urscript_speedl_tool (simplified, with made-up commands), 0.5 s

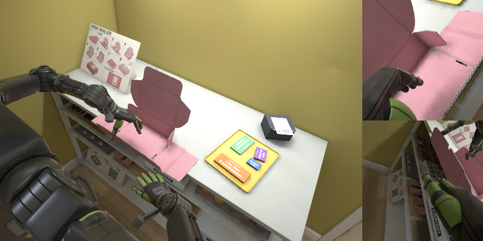R -60 742 375, -12 99 10, -47 -15 87, 30, tips 56 104 74, 27 143 97, 5 154 102, -18 145 98, -40 123 85. L -183 658 631, -7 99 -8, -86 -10 -50, 96, tips 15 12 123, 21 -102 125, 4 -106 125, -13 -107 122, -28 -104 102. Base. Camera 1565, 4 67 74, 100 -7 0

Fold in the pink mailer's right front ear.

right: speedl(in_tool([0.000, 0.000, 0.000, 0.00, 0.00, 0.00]), a=5)
right: rq_move(176)
right: set_thumb([0.000, 0.000, 0.000])
right: set_index([0.000, 0.000, 0.000])
right: set_middle([0.000, 0.000, 0.000])
right: set_ring([0.000, 0.000, 0.000])
right: set_little([0.000, 0.000, 0.000])
left: speedl(in_tool([-0.001, -0.012, 0.069, 0.00, 0.00, -0.02]), a=5)
left: rq_move(0)
left: set_thumb([0.000, 0.000, 0.000])
left: set_index([0.000, 0.000, 0.000])
left: set_middle([0.000, 0.000, 0.000])
left: set_ring([0.000, 0.000, 0.000])
left: set_little([0.000, 0.000, 0.000])
set_base([0.000, 0.000, 0.000])
